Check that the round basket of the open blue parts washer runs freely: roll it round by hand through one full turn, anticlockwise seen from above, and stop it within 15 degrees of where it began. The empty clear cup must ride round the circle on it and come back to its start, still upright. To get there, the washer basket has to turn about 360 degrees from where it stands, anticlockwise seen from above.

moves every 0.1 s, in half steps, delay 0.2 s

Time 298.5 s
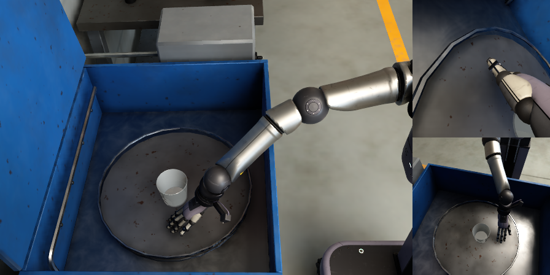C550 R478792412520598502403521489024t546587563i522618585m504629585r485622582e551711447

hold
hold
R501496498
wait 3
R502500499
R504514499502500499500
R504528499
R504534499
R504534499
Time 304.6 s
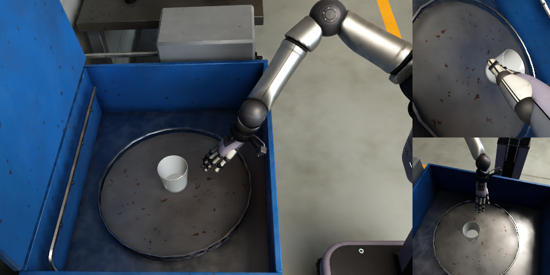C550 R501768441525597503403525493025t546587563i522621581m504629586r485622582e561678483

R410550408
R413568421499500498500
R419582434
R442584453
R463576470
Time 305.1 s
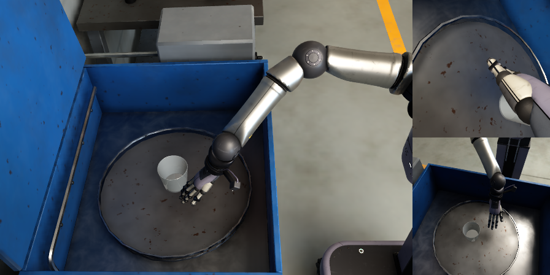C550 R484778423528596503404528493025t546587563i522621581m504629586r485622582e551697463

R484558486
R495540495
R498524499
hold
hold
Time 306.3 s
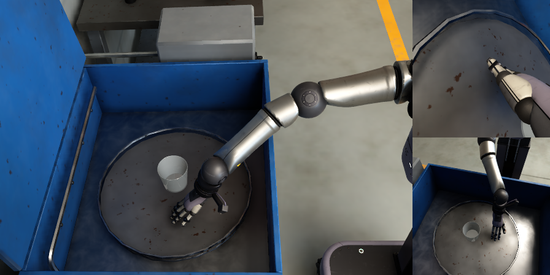C550 R479792419527596502404527493025t546587563i522621581m504629586r485622582e551713452

R506524498499500498500
R512514497500500494500
R524508498499502490500m502495507r500500499
R539508498501502487500i500499501m502494508
R554508501500504484500i500499501m503493509r500499502
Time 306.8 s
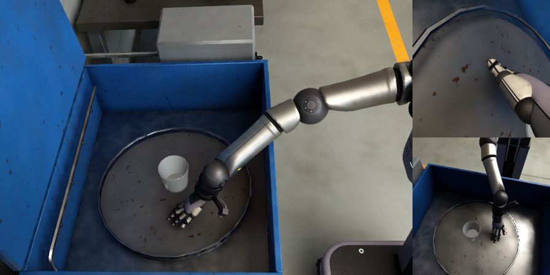C550 R479794419525597502403525493028t546587563i522622580m502634579r485623581e551715451

R565508504501506481500m503494509r500499502
R576508513501508479500i500499501m502491511
R585508525502510477500i501500500m501490513r500497504
R585510540502512475500i501499501r500495505
R584510553501512473500i501500499m499488515
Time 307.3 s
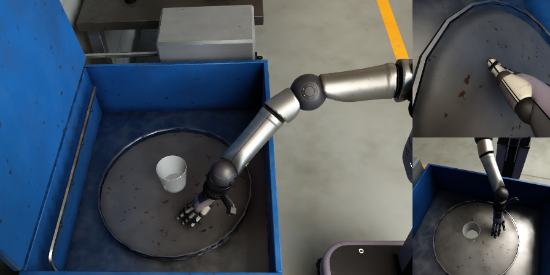C550 R488794420530595501405530496028t546587563i522621581m505635577r485624580e550705459

R573510566500512475500i501499500m498487516r500496504
R563512577500510475500i501500498m497486516r500497502
R549514586500510477500i501500497m493485517
R535516594i501501496m491484517r500497503
R522518600504508483500i501501496m489485516r500498502
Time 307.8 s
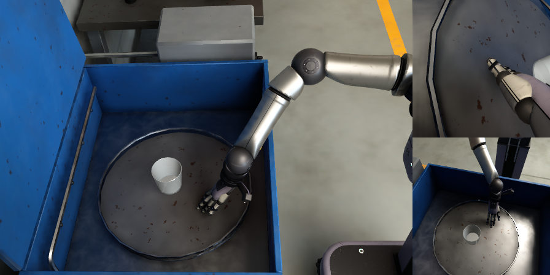C550 R501792430537593498407537501027t546587563i522619584m512634578r485621581e552697473

R506520604502508485500i500501499m487485516
R490524604503506487500i499500502m486485515r500500501
R477526601503504489500i499499502m487484515r500501500
R462528594504502491500i499500501m488484514r500501499
R454526586502500493500m491485514r500502498
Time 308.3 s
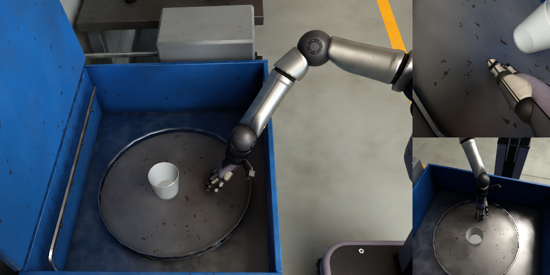C550 R502791448537593497407537504025t546587563i523620581m507629584r485620584e557696484

R445526576501498498500
R438526566502496499500m496484515
R437524553502496501500m497483515
R440522540502494499500m497484514
R449522528502496499500m497485513
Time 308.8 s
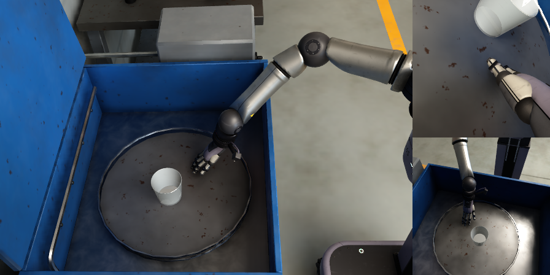C550 R490792463530595499405530502025t546587563i522620581m501628586r485622582e557704486

R459520519499496498500m498486512
R472518513m497487511
R484518508500500494500m497488510
Rm497489510
hold
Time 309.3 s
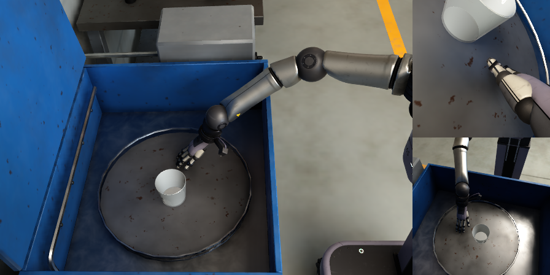C550 R479793467524597500403524498023t546587563i522620581m503625590r485622582e556711481

R505516505
Rm497489509
Rm496491508
Rm496492507
R509508502
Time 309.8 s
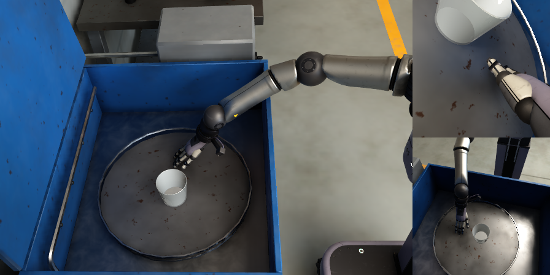C550 R477793468523597501403523497023t546587563i522620581m504625591r485622582e555712481

R509490502m496492506
R509460502m496493506
R509418502500502492500
R510382499m499496502
R514360498m502507493
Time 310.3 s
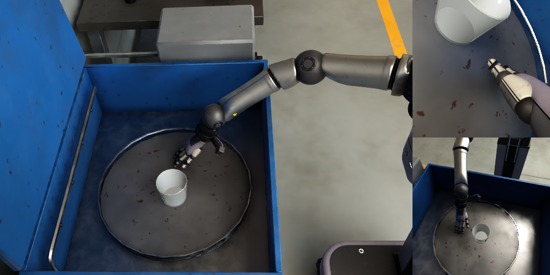C550 R478790468526597501403526498021t546587563i522620581m501620594r485622582e556708483

R520356499m503510491
R527356499m503508492
R535360501m502504496
R546362501
R552374501
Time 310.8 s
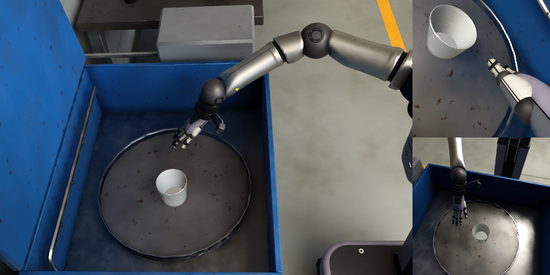C550 R481763468527596500404527498024t546587563i522620581m503627587r485622582e561690491

R551396499
R541426500e537456523
R525458500
R512480499
hold
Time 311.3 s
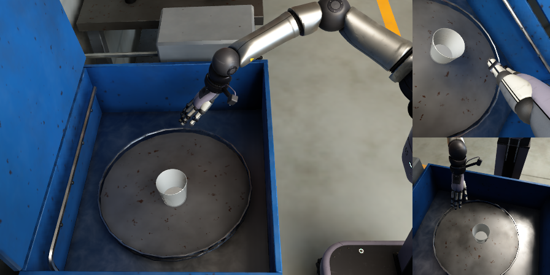C550 R490741469527596500404527498025t546587563i522620581m504629586r485622582e570679498

hold
hold
hold
hold
hold
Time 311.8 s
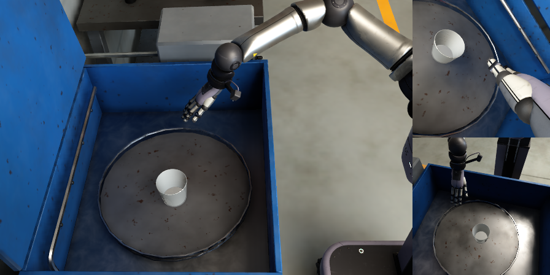C550 R491740469527596500404527498025t546587563i522620581m504629586r485622582e570678498

hold
hold
hold
hold
hold
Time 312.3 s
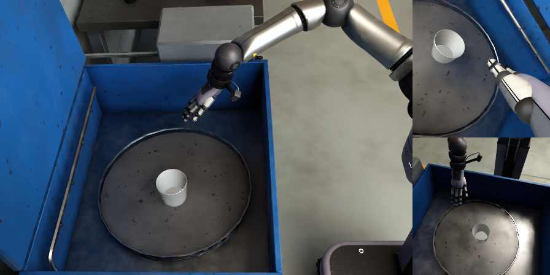C550 R491740469527596500404527498025t546587563i522620581m504629586r485622582e570678498

done
